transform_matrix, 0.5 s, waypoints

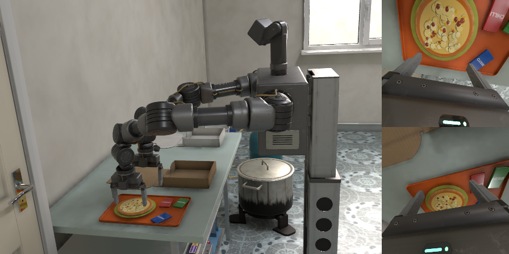R 610 39 76, 2 14 -99, -99 10 0, 110. L 630 215 73, -1 -7 -100, -99 11 0, 110. Base. Camera 117 1589 804, 17 -94 -29, -98 -16 -7
right matrix: -0.100 -0.995 0.016 0.610 -0.985 0.101 0.140 0.039 -0.141 -0.002 -0.990 0.076; gripper: 0.110
left matrix: -0.108 -0.994 -0.009 0.630 -0.992 0.108 -0.070 0.215 0.071 0.001 -0.998 0.073; gripper: 0.110
base: 0.000 0.000 0.000

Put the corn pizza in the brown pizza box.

right matrix: -0.098 -0.995 0.014 0.608 -0.986 0.099 0.135 0.039 -0.135 -0.001 -0.991 0.078
left matrix: -0.103 -0.995 -0.009 0.628 -0.992 0.104 -0.066 0.215 0.067 0.002 -0.998 0.075
base: 0.025 0.000 0.034
